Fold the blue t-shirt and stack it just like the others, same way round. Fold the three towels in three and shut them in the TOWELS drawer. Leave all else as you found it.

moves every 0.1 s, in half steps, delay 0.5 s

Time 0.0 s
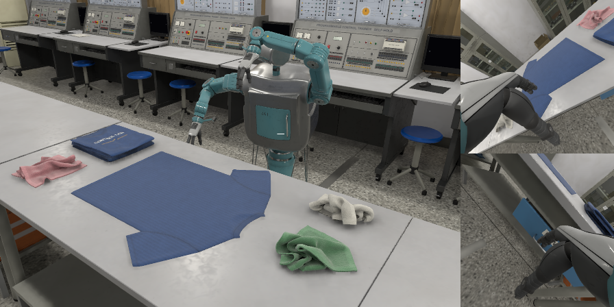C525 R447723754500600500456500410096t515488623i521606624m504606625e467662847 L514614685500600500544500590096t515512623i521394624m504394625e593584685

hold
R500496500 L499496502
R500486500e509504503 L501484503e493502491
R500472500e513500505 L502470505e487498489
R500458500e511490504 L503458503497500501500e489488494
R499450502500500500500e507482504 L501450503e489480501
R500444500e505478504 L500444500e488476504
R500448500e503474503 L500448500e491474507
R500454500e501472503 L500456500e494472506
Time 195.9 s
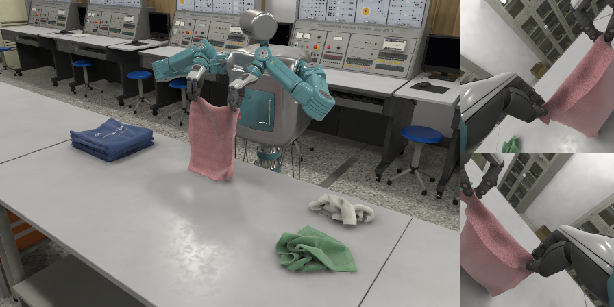C525 R462615638492598482462481410001t517533625i521549625m505548624e419600707 L503615609486598487572519567000t516465625i522450626m508450625e580605593

R507492509 L506490508e506480500
R504496506 L504494506e506484500
L501498503e502494501
R500498500
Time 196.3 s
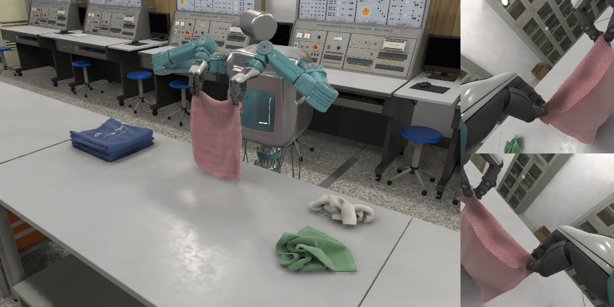C525 R464610641492598482462480410001t517533625i521549625m505548624e419593708 L505610612486598486571520567000t516465625i522450626m508450625e581599593

hold
hold
R498500499498500499500 L500500500497500501500
hold
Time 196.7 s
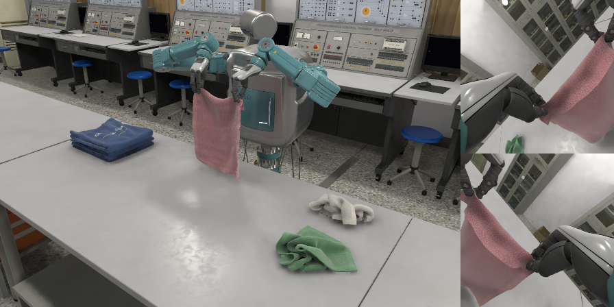C525 R465609642491598481462480410001t517533625i521549625m505548624e419592708 L506609613486598486571520567000t516465625i522450626m508450625e582595593

L500500500500500500500
hold
hold
hold
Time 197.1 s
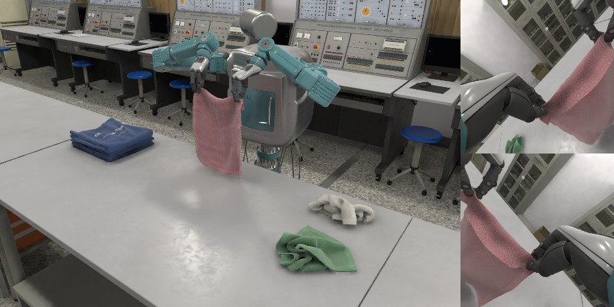C525 R465609642492598481462480410001t517533625i521549625m505548624e419592709 L506609613486598486571520567000t516465625i522450626m508450625e582596593

hold
hold
R498506495 L498506495
R493512489 L493512489e511496499
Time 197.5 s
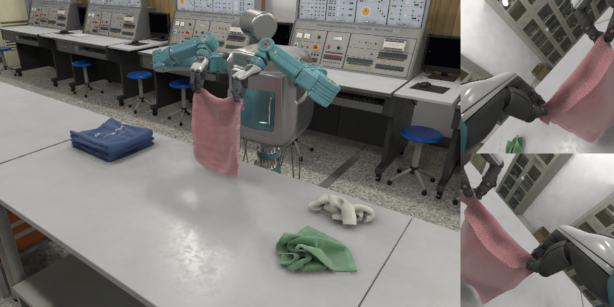C525 R465609642492598481462479410001t517533625i521549625m505548624e419592709 L506609613485598486571520567000t516465625i522450626m508450625e582596593

R488516485 L490516486e513492500
R487518483 L489516483e511498499
R487522483 L487520483499500502500e509508499
R486526480 L486524480
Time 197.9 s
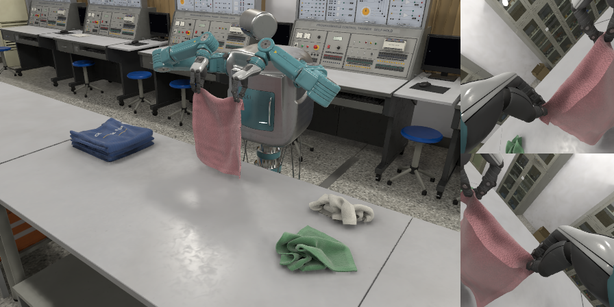C525 R465609642492598481462479410001t517533625i521549625m505548624e419593709 L506609613485598486571520567000t516465625i522450626m508450625e582596593

R483530475 L485530476
R480534472 L482536473
R478542467 L478542467497500501500
R473552461 L473550461
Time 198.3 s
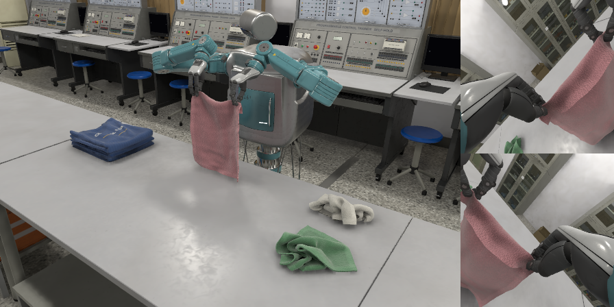C525 R462613638492598481462479410001t517533625i521549625m505548624e418596709 L503613609485598486571521567000t516465625i522450626m508450625e585596593

R471562456 L469560455e499546502
R468568453 L466568452
R465572448 L464574450
R464576445e506536496 L463576447
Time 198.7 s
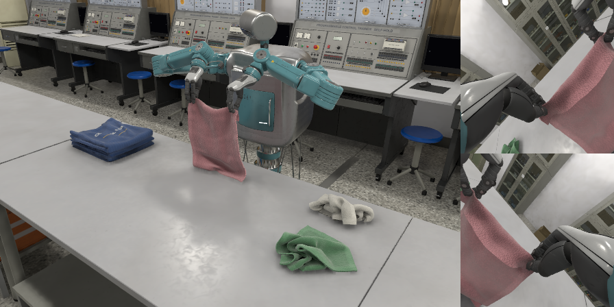C525 R458619633492598481462479410001t517533625i521549625m505548624e418601709 L500619604485598486571521567000t516465625i522450626m508450625e585601593

R462578445e506532494 L462578445
R460578444 L463580443
R462580445 L460580444
R462580445 L462580445
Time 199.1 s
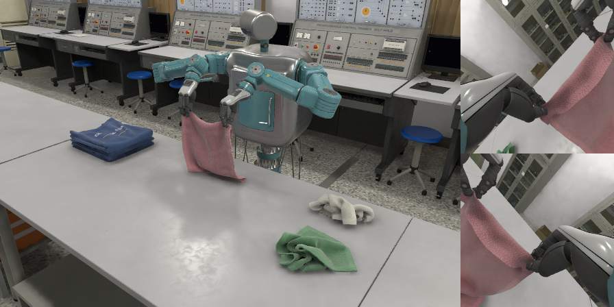C525 R451635622492598481462479410001t517533625i521549625m505548624e419609709 L492635593485598485571521567000t516465625i522450626m508450625e585610593

R464576445 L463576447
R467570448 L464570450
R469562454 L468562453e467516510
R470556458 L470556458
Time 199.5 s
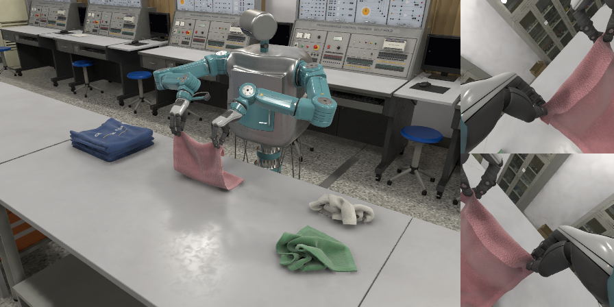C525 R443652610492598481462480410001t517533625i521549625m505548624e421616706 L484652581485598485571521567000t516465625i522450626m508450625e581618595

R473546461 L473544463
R478538467 L478538467
R482530473498500499500 L480528472
R484524478 L484524478
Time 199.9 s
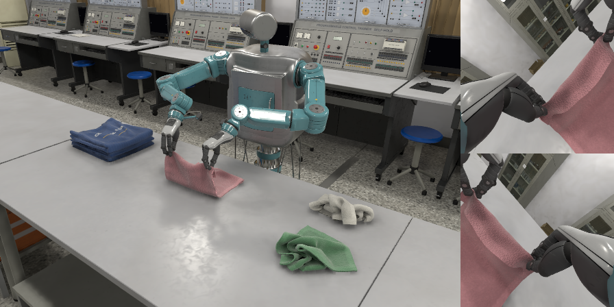C525 R435667600492598481462480410001t517533625i521549625m505548624e426623701 L476667571485598485571521567000t516465625i522450626m508450625e575624597

R488516481 L487518483
R491512484e510496484 L491514484
R492510487 L489510488
R493508489 L491508489
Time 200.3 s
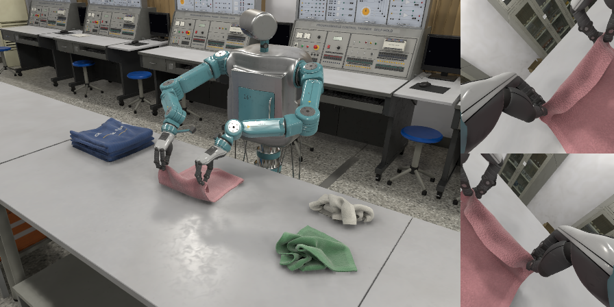C525 R430676592492598481462479410001t517533625i521549625m505548624e431626696 L471675563485598485571521567000t516465625i522450626m508450625e568627600

R494508492 L493506491
R494506494 L494504492
R498502495
hold
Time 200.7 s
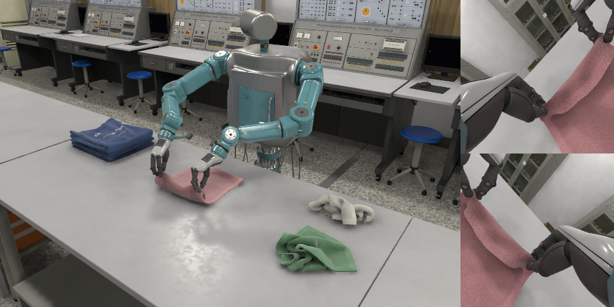C525 R428679589492598481462479410001t517533625i521549625m505548624e433626692 L469679560484598485571522567000t516465625i522450626m508450625e564628601

hold
R500500500
hold
R501500503 L502500501503500499500
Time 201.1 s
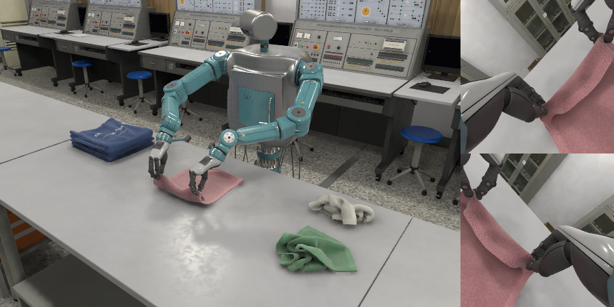C525 R427680587492598480462479410001t517533625i521549625m505548624e435626691 L468680558484598485571522567000t516465625i522450626m508450625e562628602

R502496505503500499500 L504498506503500497500
R504494508505500498500 L506494508504500495500
R505492510507500498500 L507494511506500496500
R508496513509500499500 L510496514506500494500
R511496517510498497500 L513496517507500492500
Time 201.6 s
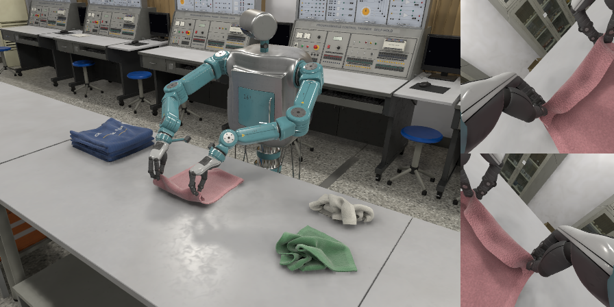C525 R427680587492598480462479410001t517533625i521549625m505548624e434626691 L468680559485598485571521567000t516465625i522450626m508450625e562628602

R516498522510500495500 L516498520507500492500
R518498527512500496500 L518498527510500491500
R523500531515500494500 L521500532512500489500
R524502534515500493500 L524502534513500487500e511488493
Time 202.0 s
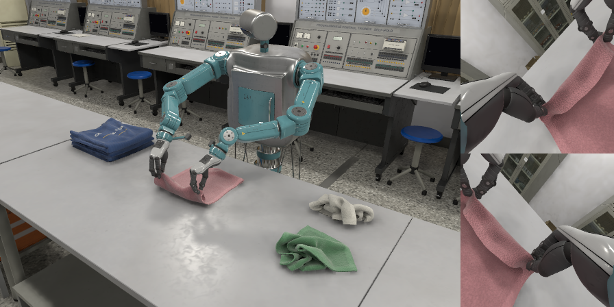C525 R428679590493599485462484409001t517533625i521549625m505548624e434625691 L469679561488599489572516567000t516465625i522450626m508450625e563627601

R521510532515500493500 L523510531511500487500
R519516525515500494500 L516516527510500489500
R513522517512500496500 L511522518510500491500
R507524509510500497500 L505524510507500492500
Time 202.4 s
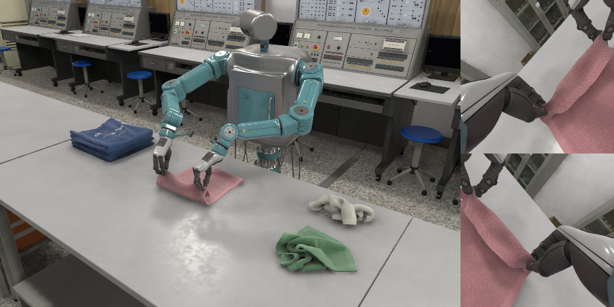C525 R433679597498600495461495408001t517533625i521549625m505548623e432624693 L474679568496600497573505568000t516465625i522450626m508450625e566626600

R501524503507500498500 L503524503504500495500
R500520500 L500522500
R499518497501500498500 L499518497
R499516497 L497514497
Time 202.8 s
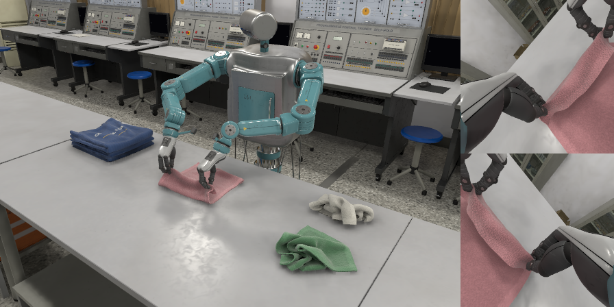C525 R436682602501600504461505408001t517533625i521548625m505548623e431625694 L478682573504600504573495568000t516465625i522450626m508450625e566625599

R497512497 L497512497
R498510495 L497512497
R498508495 L499508497
hold
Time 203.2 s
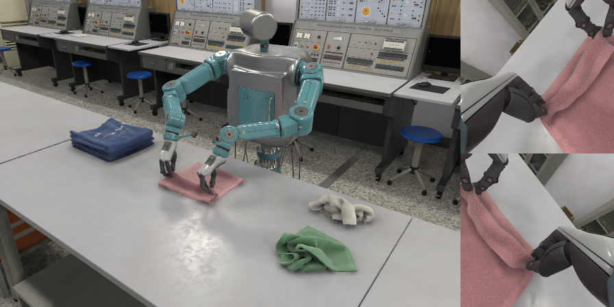C525 R437686602502600507461507408001t517533625i521548625m505548623e433626693 L478686573505600505573493568000t516465625i522450626m508450625e565627601

hold
hold
hold
R499500502t503536483i497477488 Lt503463483i496523488m497511494
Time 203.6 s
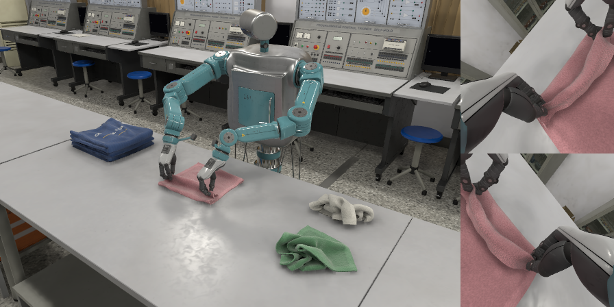C525 R436689601503600507461507408001t517533625i521548625m505548623e434627692 L478689572505600505573493568000t516465625i522450626m508450625e564628601

R501500504t501523491i499490495m499502500 L502500501t502477491i498511495m497503497
R502500505t499500498i500513501m499519502 L501500503t499503499i499488501m497485501
R503500503t498484500i500527501m499524502 L501502503t499520500i500473500m498473501
R503502503t498480500i499526500m499527501 L501502503t499523500i500473499m498478500
R502502505t499481500i499521499e495494502 L503500503i500480498m499484499
R504500506t500492500i499509499m500508500 L504500506t500507499i500493499
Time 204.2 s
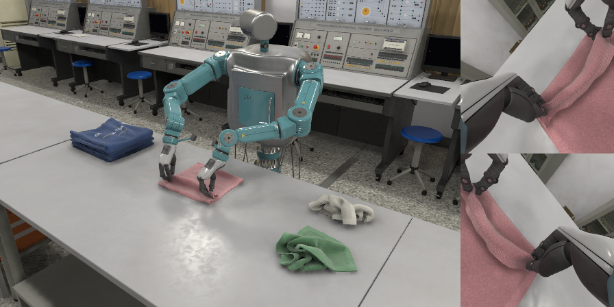C525 R436689601503600506461507408001t517532625i521549625m505548623e434627692 L478689572505600505573493568000t516465625i522450626m507450625e564628601

R504498506t500499500i500503500 L504500506t500501500
R504500506 L504500506
R504500508m500499500 L504500506t500499500
R506500508 L506500508502500501500
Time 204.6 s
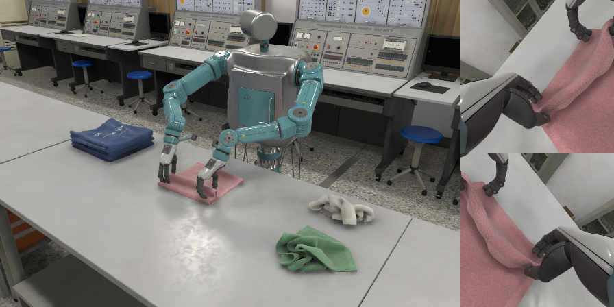C525 R437689602503600507461507408048t515515624i521577625m504579625e433627693 L478689573505600505573493568048t515485625i521422625m504424625e565628601

R505500510 L507500509
R507500511 L507500509
R507500509 L507500509
R507500511497500501500 L509500511497500501500
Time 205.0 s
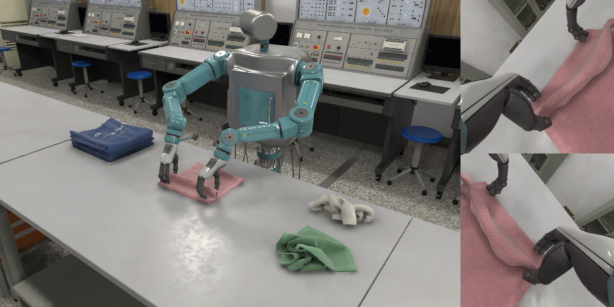C525 R438689604503600506461507408048t515515624i521578626m504579625e432627694 L479689574505600505573493568048t515485624i521421625m504422625e566628601

R508500513 L509500511
R510498514 L510498514
R510494514497500501500 L512494515499500502500
R511486518 L515486518
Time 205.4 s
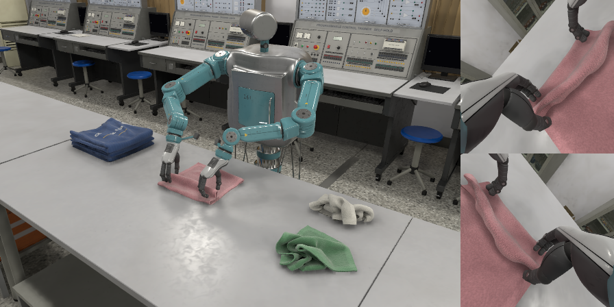C525 R439689606502600506461507408048t515515624i521578626m504578625e431627696 L481689576505600505573493568048t515485624i521421625m504422625e568629600

R513478524 L516478520497500501500e522488491
R518472527497500501500 L519472525497500501500
R522470533 L524470529497500503500
R528468541497500501500 L531468538
